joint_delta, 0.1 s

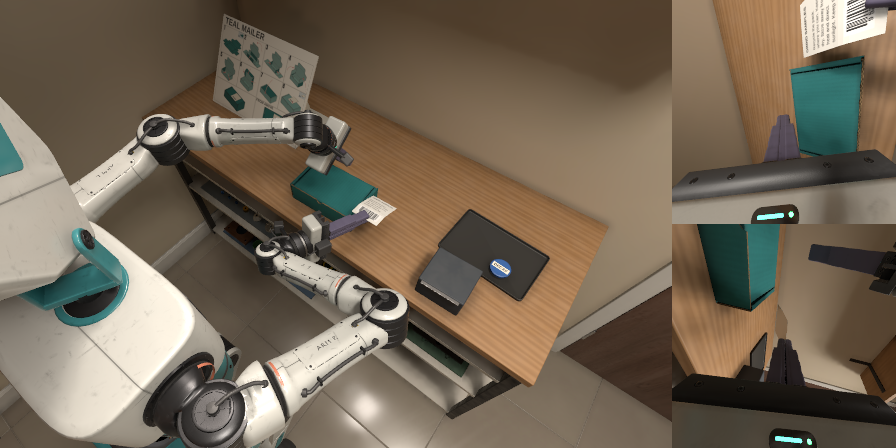R joints 77 22 -106 112 -4 -112 16, 572 -145 931, 92 -36 -16, 17 0 99, 0. L joints 97 0 -96 54 70 -70 -31, 696 -9 949, 56 0 -83, -83 0 -56, 0. Torso joints 304. Base. Camera 105 -419 1701, 44 34 -83, 59 -81 -2

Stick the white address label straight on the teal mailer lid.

R491405521405515506486499 L500500500501500500500500
